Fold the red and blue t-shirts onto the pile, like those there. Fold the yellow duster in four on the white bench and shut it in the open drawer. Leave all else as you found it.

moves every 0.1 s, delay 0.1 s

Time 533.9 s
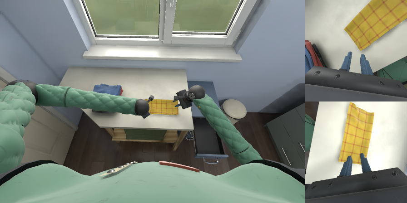C558 R537692369462590522461463584025e625665253 L482695358497591541560535428026e364611330 E500557

R488496519496486493500 L500499502494484493500
R487497519496486493500 L500499503494484493504
R486497518496485493500 L500499503494484493500
R486497517496485493504 L501498503493484493500e500505496
R485497516497486493500 L501499502493484494500
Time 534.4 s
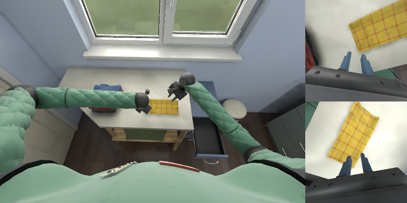C558 R529691381472596505433477570032e619660281 L483695359499596528585516449030e362615325 E500557

R483498514497486493500 L501499502494485494500
R481499513498484493500 L501499501495487495500
R478500512499483494500 L501500502496488496503
R476502511499483495500 L502502502497489496500
R472503511499483495500 L502503501497490496500e502504499
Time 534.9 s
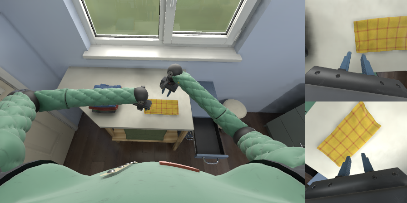C558 R520692388484598495414488551032e612656297 L483695361502598518595504470030e362618322 E500557

R469505510499483494500e473488537 L501504501497490497500
R467506508499483494500e477480541 L502504501497490497500
R467506505500484495500e476482537 L502504501497491497500
R467507502500486496500 L502504502497493497500
R466508496500490496500 L502505501498496498500
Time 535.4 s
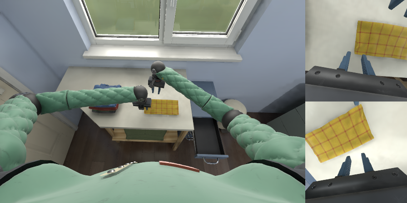C558 R503695393497599489402499520032e600649316 L484698362505599513599496489033e363621320 E500557

R467508491500494497500e473494517 L502504501
R473508489500496498500e481490517 L502503501
R481506491500497498500e485493513 L502502501
R490503495 L502501500
hold
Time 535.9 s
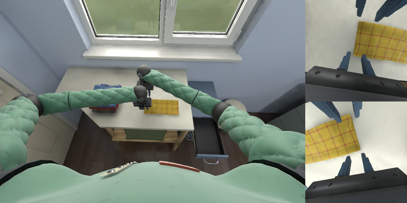C558 R487700390505599489400506507032e589646324 L485701363507599511600494493033e364622319 E500557

R501498499
hold
hold
hold
hold
R502498499 L502498499
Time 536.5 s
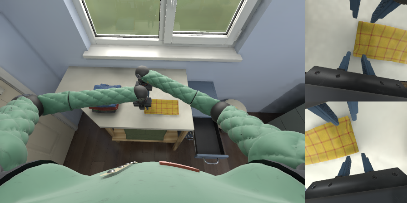C558 R486701389505599489400506507032e588646324 L485701363507599511600494493033e364622319 E500557

hold
hold
hold
R501509496 L501509499
R502519493 L502519499500500501500
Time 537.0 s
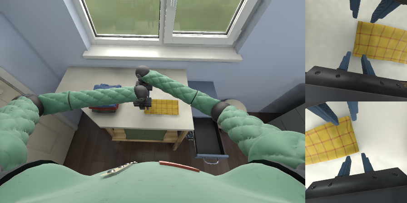C558 R486701389505599489400506507032e589646324 L485701363507599511600494493033e364623320 E500557

R502523492 L502522498
R502520493500499501500 L502520499
R501511495 L502512498
hold
R500499499
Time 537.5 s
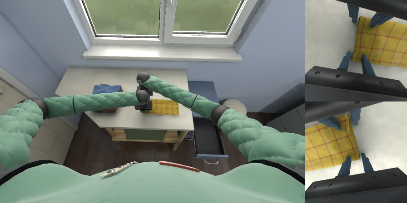C558 R487711386504599488400505506032e589649321 L486711363506599511600495493033e367627318 E500557

hold
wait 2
L501499500
R501500499 L501500500
R501501499 L501501499
R501501499 L501501499
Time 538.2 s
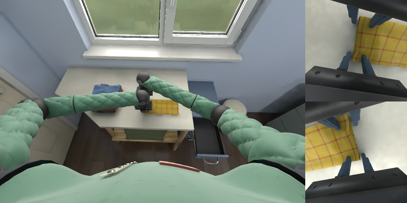C558 R487711386504599489400505506032e589649321 L486711363506599511600495493033e367627318 E500557

R501501499 L501501499
R501502498 L501501499
R502502498500500500494 L501501499500499501493
R503501499 L502500499
R504501499500500500493 L503500499500500500488
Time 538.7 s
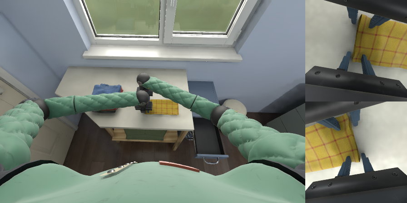C558 R487713386504599489400505506027e589649321 L486712363505599511600495493033e368628318 E500557

R504501499 L503500500
R504501499500500500493 L503500500501500500492
R504502499 L503501499
R505502499500500500493 L504501499500500500493
R507501498500500499493 L506501499499500500493
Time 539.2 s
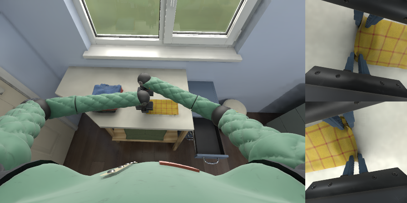C558 R488713386504599489400505506014e590649321 L488712364506599512600495493013e369628318 E500557

R505501498 L505501499500500501495
R503501499
L502502498500500500500
hold
L501501498
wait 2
R504497499500501501500 L502499498499500501500
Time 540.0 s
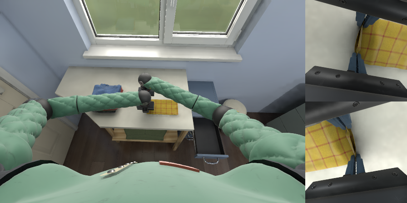C558 R490713386505599489400505506005e591649321 L489712364505599512600496493002e370629319 E500557

R507492499500501502500 L505494498499500502500
R512481499500501505495 L511483498500500504500
R516472498500500507500 L516472498500500507500
R520470497500500508500 L520469498500500508500
R520475498501500508500 L521474498500500508500e528495523
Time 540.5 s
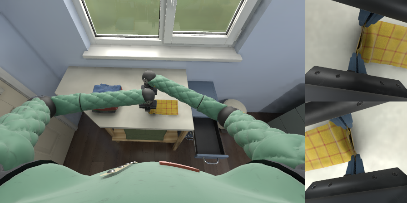C558 R494706386498599488400499507003e599648318 L493706363499599511600501493002e375628323 E500557

R512486499 L512486499
R504494499 L504495499500500502500
hold
hold
hold
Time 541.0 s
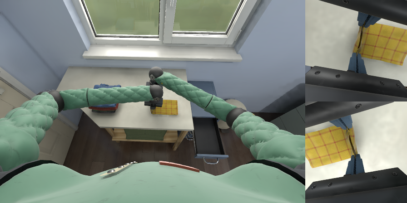C558 R499699385491599489401492507003e605646316 L498699363492599511599509493002e381627329 E500557

hold
R509493499500500503500 L509492498501500503500
R519487499500500507500 L520487498501500506500
R530487499500500510500 L531487498501500510500
R538491498500499513500 L539490497501500513500e558501525
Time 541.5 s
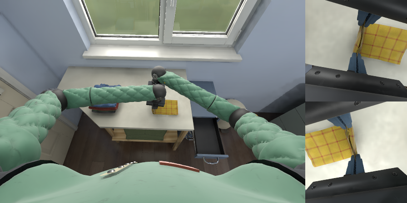C558 R503696385487599489401487507003e611646314 L502697363488599512599513493002e387627332 E500557

R541495497500500514500 L542494497500500514500e564500524
R543499498500500515500 L543498497500500515500e568501519
R541507498501500515500 L541506497501500514500e570495520
R537513498501500513500 L538513497501500513500e569479525
R532517498501500512500 L532516498500501512500e566473524
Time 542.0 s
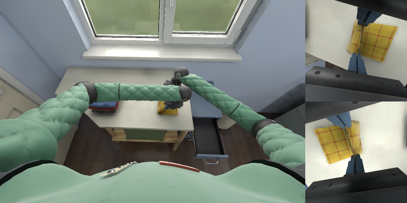C558 R524696385461592489408462506003e631644297 L523696362463592513592538494002e420627344 E500557

R528517499500500511500 L528515499500500510500e561474518
R521515498500501508500 L521514498500500507500e550480511
R515510498501501505500 L514510498500500505500e538485506
R508506499501500503500 L507505498e523493502
hold
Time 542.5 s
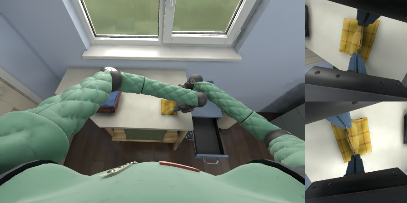C558 R538705384446584490416446507003e638644285 L537705361446583514583555494002e448614352 E500557

L499499499
hold
hold
hold
R499499499
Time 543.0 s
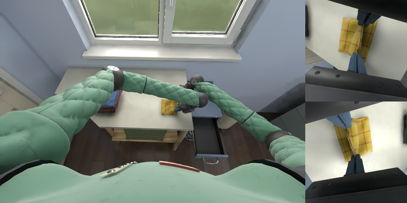C558 R539705384445583490416445506003e639644285 L538705361446583513584555494002e450614353 E500557

R498498499 L498499498
hold
R498498499
hold
hold
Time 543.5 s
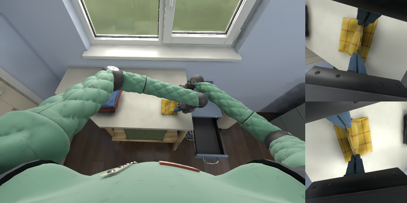C558 R538705384445583490416445506003e639644285 L538705361447583513584555494002e449614353 E500557

R504502499500500501500 L503502499500500502500
R508505499500500502500 L507505499500500503500
R509507498500500503500 L508505498501500503500
R508506499501501503500 L505504498501500503500
R504502499 L502502499
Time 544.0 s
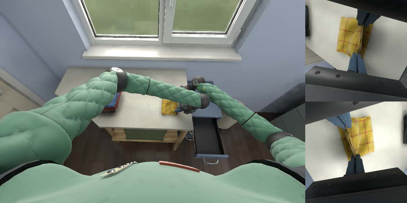C558 R542708384442581490418443506003e640645283 L541708361443581514581558494002e455615351 E500557

R500499499
hold
hold
hold
hold
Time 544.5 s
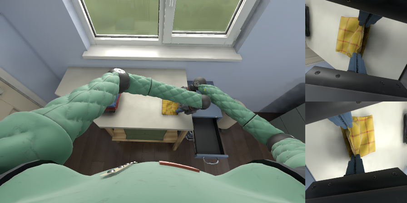C558 R542709384442581491419442507003e640645282 L541708361442581514581559494002e456616351 E500557

R498498499500499500515 L498497499500500500514
R498494500500499500511 L499494499500500500512e504495502
R509483501500500500500 L509483497e517480508
R520473502 L519474495e525476508
R516480501 L515480495e518488503
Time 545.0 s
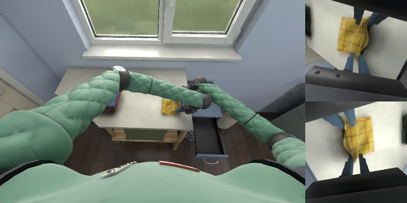C558 R544706384442581491419442506016e642643282 L543705361442581514581559494014e458611353 E500557

L505492497
hold
hold
hold
hold
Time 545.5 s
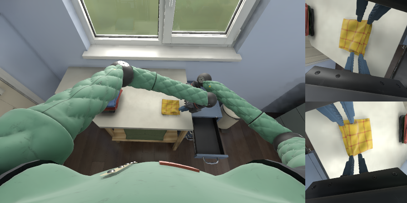C558 R547701385442581491419442506014e644641282 L546700360442580514581559494014e461608354 E500557

hold
hold
hold
L498499499
hold
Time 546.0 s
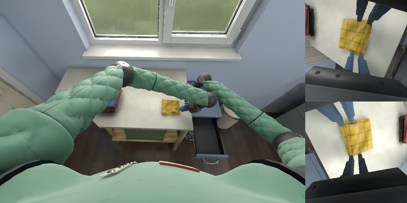C558 R548701385441581491419442506014e644641282 L546700360442580514581559494014e461608354 E500557

L498498499
hold
hold
hold
R507494502 L494497500500500495503
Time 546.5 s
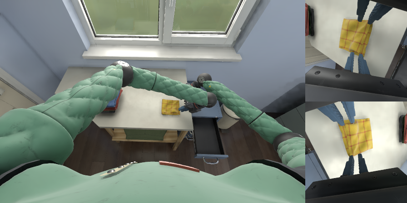C558 R548701385441581491419442506014e644641282 L546700360442580514581559494014e461608354 E500557

R515489504500500500503 L487496500499500491506
R522485505 L481496500499499487500
R526483504500500500504e508492500 L478496500499499483503
R527483502 L479496500499500481500
R524485499500501501503 L482497500499500482505e451501499
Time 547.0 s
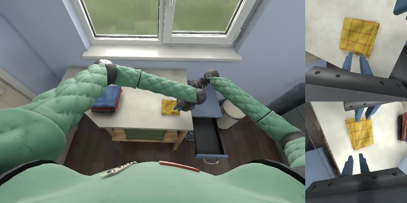C558 R559695387441581491419442506019e649637281 L538699360462592512592539494023e442607356 E500557

R524486498500503504500 L484498500498499485500e458502497
R522488496500507507503 L488498502498500488504e467503496
R521490491500510509500 L489500505498500490500e474503495
R521490486501513511503 L489500508497499492504
R518491483501514512500 L490501509497500493500
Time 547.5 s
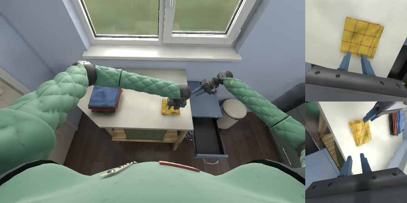C558 R572689385432573499428433516028e657633272 L531699362486599509599515493036e419608355 E500557

R515493480501514513500 L491502510497500494504
R509495479502514513500 L494501510497500494500
R504497479502514511504 L497501509498499494500
R501498479504514509500 L498501507498499496500
R499498478506515508500 L499500506
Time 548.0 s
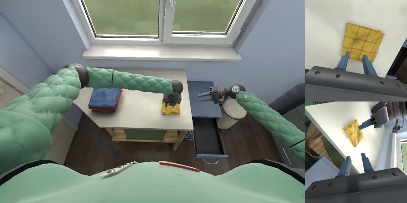C558 R578686375420556521450419530032e664631249 L528700368497600503600503494040e410610353 E500557

R498499477506516507500e495508455 L500501506499500499500
R498499475506517506500e492509453 L500501506
R497499475506516506500e489510454 L499501506500500499500
R497499475506515506503e487509456 L499501505499500499500
R498499485504509504500e495502478
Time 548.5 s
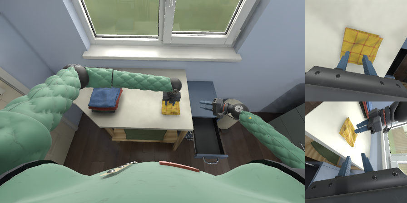C558 R578686362425543550470410532032e663632222 L528701372499600502600501494040e409610353 E500557

Re505494501 L499499501
Re510491512
R499499499500501500500e510490511
R499498489502506502500e504493494 L499500501
R498498477505512505500e490504467 L499500502500500499500
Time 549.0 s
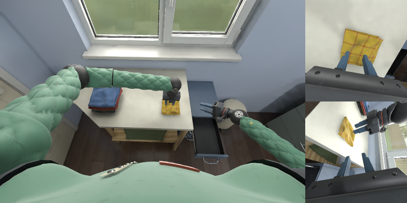C558 R577686358428538559477408531035e667626216 L528702373499600501600501494040e409610352 E500557

R496499468505516504500e483508455 L499500502
R494499465504518503500e487502459 L499501503500500499500
R488500465503518501500 L499502504
R482504463501518500500e520474504 L499504505
R478505463500518500500e516482510 L500504505
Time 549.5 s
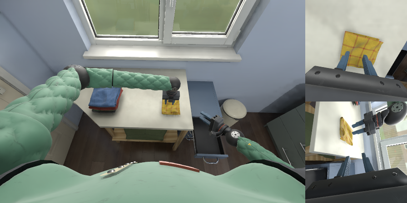C557 R574687343447531579490405530035e665624201 L529703377500600500600500494040e410611354 E500557

R476507463500518500500e494505493 L500504504
R473508463501518499500e474525475 L499503502
R471508467502517499500e461535467 L499501500
R469511471503515501500 L499502500
R467516474504512501500 L499503501
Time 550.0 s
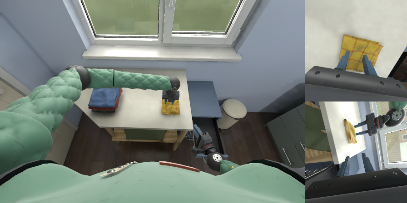C558 R558693322479529593501405530035e653632188 L529706378500600500600500494040e411612353 E500557

R466520479505510501500 L500504501
R464523483505510502500e443535476 L500504501
R463523489504509500500e445534486 L500503501
R462521495504508498500e447533494 L500503500
R464519500503506497500 L500502499
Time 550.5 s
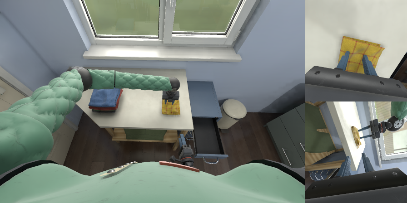C557 R541704315495521598506403522035e628647176 L529708379500600500600500494040e412613353 E500557

R466517502502505496500 L499501499
R472513502501503496500 L499501499
R478510503501502497500
R487506501501501498500
hold
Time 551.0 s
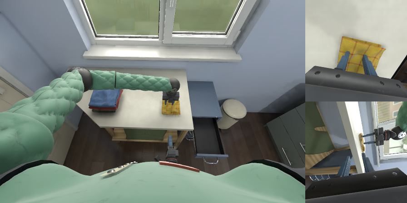C558 R526712317503518598501402518035e607659177 L530710379500600500600500494040e414614352 E500557

L499499499
hold
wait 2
L499499499
R499499500
L500500499
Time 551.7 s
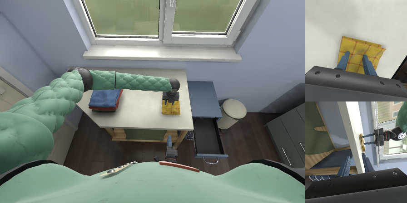C558 R526712316503518598501402518035e606660177 L529710379500600500600500494040e413614352 E500557

hold
L499499499
L499499500
L499500499
L499500498
L499500496
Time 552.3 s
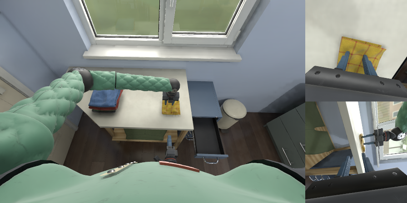C558 R526712317503518598501402518035e606660177 L530711379500600500600500494040e414614352 E500557

L499499494
L499499491
L498500490
L498500490
L499499491
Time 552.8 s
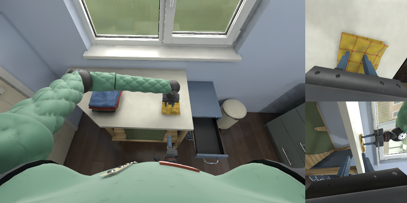C558 R526712317503518598501402518035e606660177 L529711376500600500600500494040e413615351 E500557

L500499491
L499500492
L499500494
hold
hold
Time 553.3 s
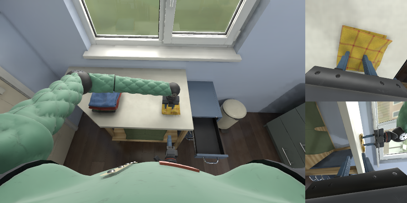C557 R526712317503518598501402518035e606660177 L529712372500600500600500494040e412616351 E500557

hold
hold
L499499499
L499500499
L499501499
hold
hold
L499500499
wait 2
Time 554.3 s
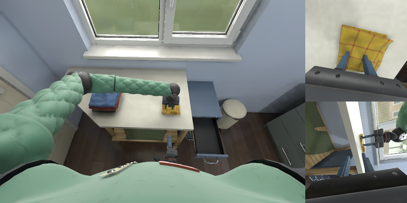C557 R526712317503518598501402518035e606660177 L529712372500600500600500494040e412617350 E500557

hold
L499500498
L499500497
L499500495
L499500492
L499500490
L499500489
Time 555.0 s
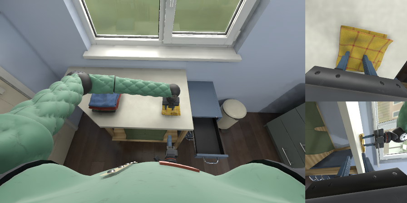C557 R526712317503518598501402518035e606660177 L529712370500600500600500494040e412617350 E500557

L499500489
L498500490
L498500491
L499500492
L499500494
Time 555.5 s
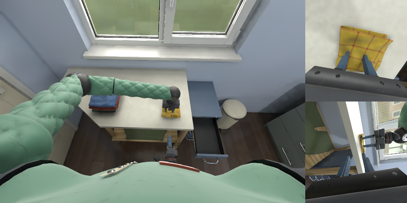C557 R526712317503518598501402518035e606660177 L529712365500600500600500494040e411618349 E500557

hold
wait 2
L498500498
L498500496
L498500492
L498500488
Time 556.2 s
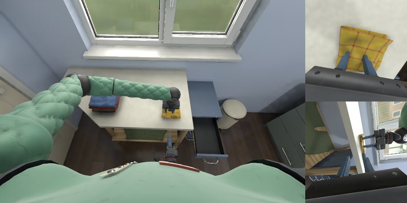C557 R526712317503518598501402518035e606660177 L529712364500600500600500494040e410619349 E500557

L498500485
L499500482
L499500482
L498500482
L498500481
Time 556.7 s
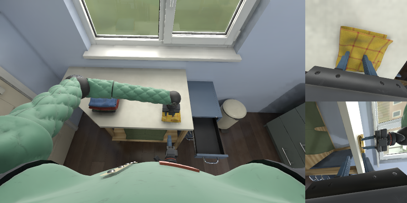C557 R526712317503518598501402518035e606660177 L529712356500600501600500494040e409621347 E500557

L498500481
L499500481
L499500481
L498500481
L498500481
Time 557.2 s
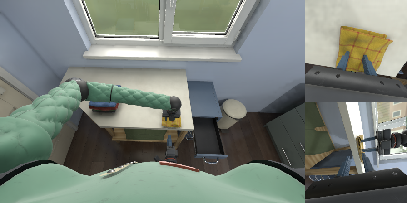C557 R526712317503518598501402518035e606660177 L528712346500600500600500494040e407624344 E500557

L498500484
L499500485
L499500489
L498500493
L498500496
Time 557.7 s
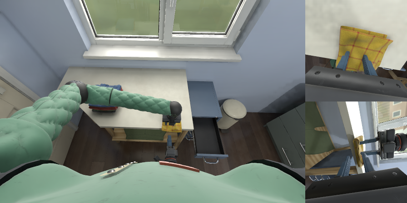C557 R526712317503518598501402518035e606660177 L528712339500600500600500494040e407626343 E500557

hold
L499500498
hold
R499499500500500500505
R501501509
R503503521
